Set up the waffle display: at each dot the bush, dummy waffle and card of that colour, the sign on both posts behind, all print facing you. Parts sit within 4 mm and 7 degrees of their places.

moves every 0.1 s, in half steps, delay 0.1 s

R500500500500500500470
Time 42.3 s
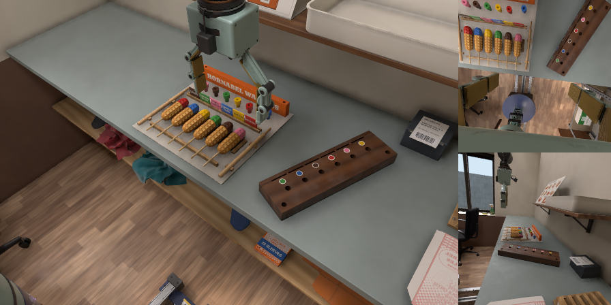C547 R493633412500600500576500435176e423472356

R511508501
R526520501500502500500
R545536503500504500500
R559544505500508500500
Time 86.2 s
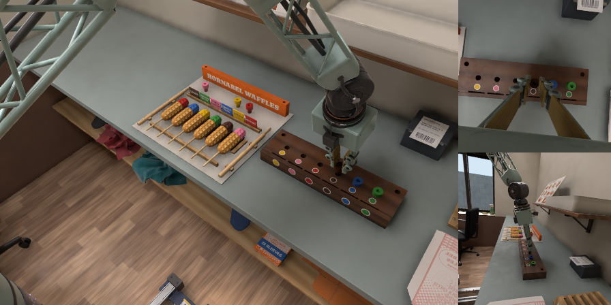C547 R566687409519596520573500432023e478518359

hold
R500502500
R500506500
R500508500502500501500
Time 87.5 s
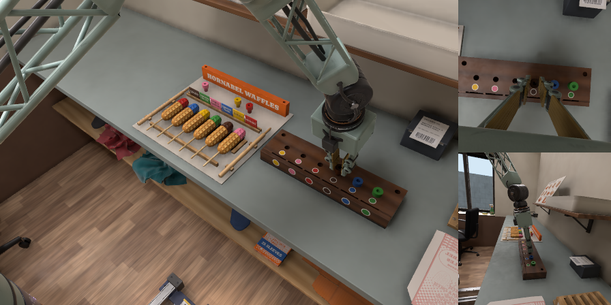C547 R566690409518596521573501432023e479520359

R500512500
R500508500
R500506500500498500500
R500504500500488500500
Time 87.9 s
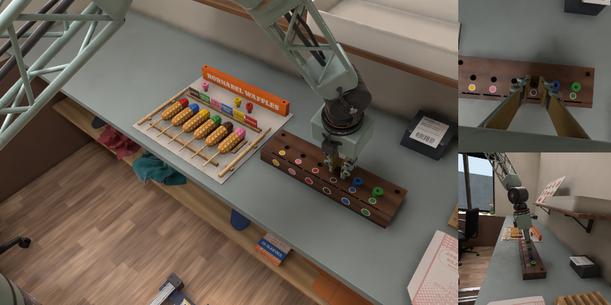C547 R566693409518596521574501432023e480522360

R500504500500478500500
R500502500500472500500
R500502500500470500500
R500502500500470500500
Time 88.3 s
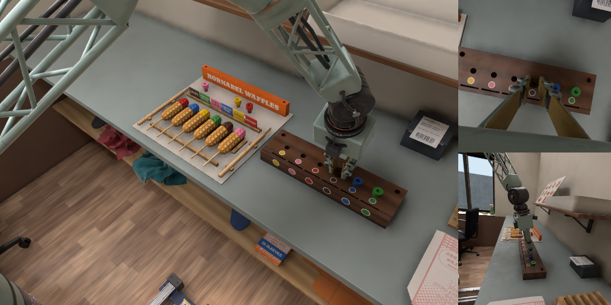C547 R566693409515596523584500445023e482524358

R501502498500470500500
R503502499500470500500
R501502498500472500500
R500502500500482500500
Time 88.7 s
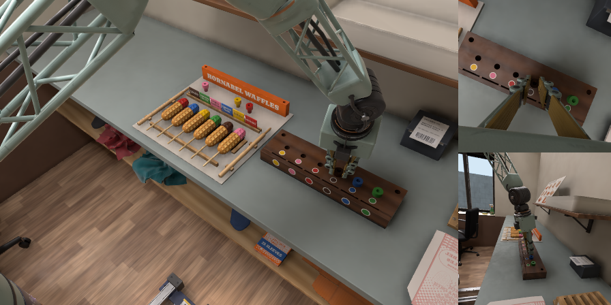C547 R566693409508596526594501465023e484526356

hold
R500498500
R500494500
hold
hold
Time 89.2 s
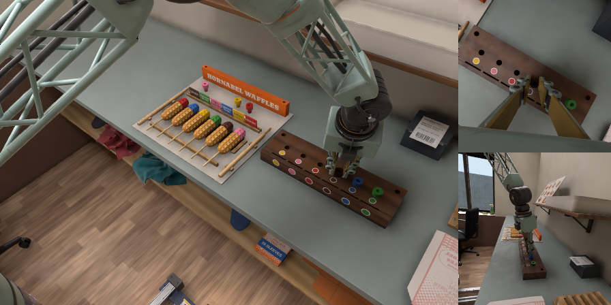C547 R566693409507596526595501470023e485526356

R500494500501498498513
hold
hold
hold
hold
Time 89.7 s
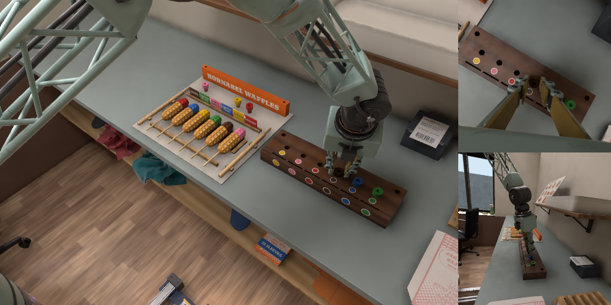C547 R566692409508596527595501470036e484525356

hold
hold
hold
R500480500500500500504
R498460504
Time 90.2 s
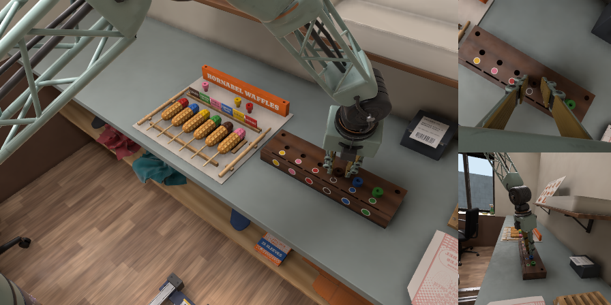C547 R566692409508596527595501470036e484525355

R485448518
R473454536
R456468559497500501500
R444482575
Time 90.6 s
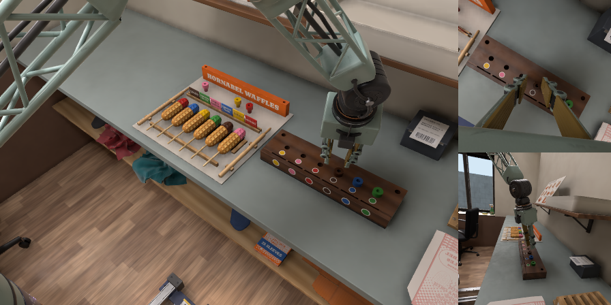C547 R562682414508596527595500470040e477517359

R437496586
R436500583500500500500
R437500581
R436498583
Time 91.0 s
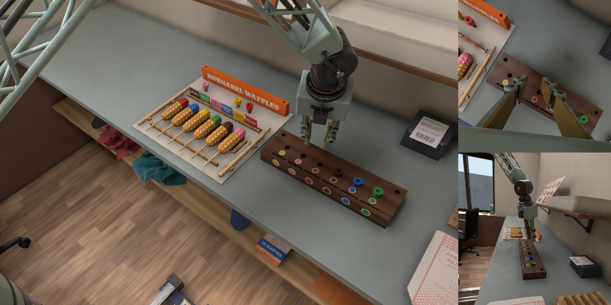C547 R549681432508596525595500470040e469515370

R438500584
R438500584
R438500584502500501500
R436498583
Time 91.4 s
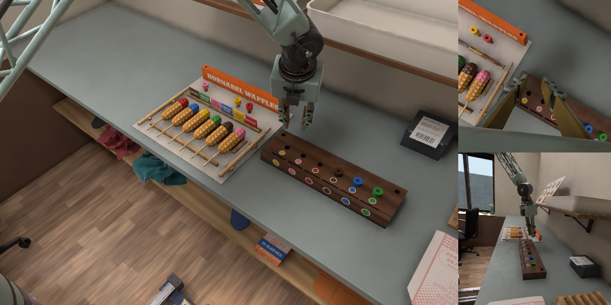C547 R535681450508596525595500470040e461515382

R436498583
R436500583
R438500584
R438500584
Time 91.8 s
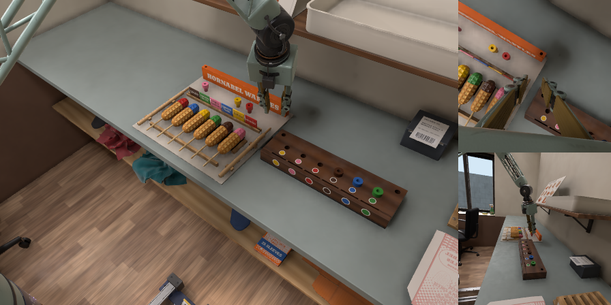C547 R522681469508596525595500470040e452515393

R437502581502500501500
R438508577
R450518565
R465530548
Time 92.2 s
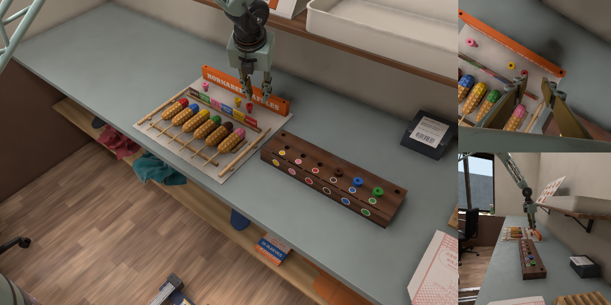C547 R509682486509596525595500469040e445518403

R479534526
R493526510
R499514502
hold
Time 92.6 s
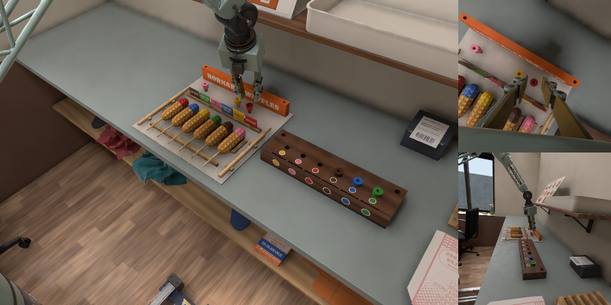C547 R506688491508596525595500469040e445522407

hold
hold
R500516500
R500530500
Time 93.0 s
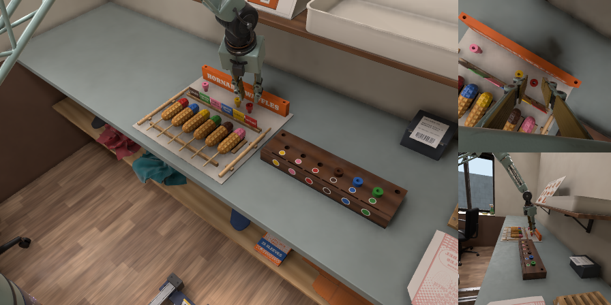C547 R505688491508596526595500469040e445523407

R500536500
R500528500
R500522500
R500518500
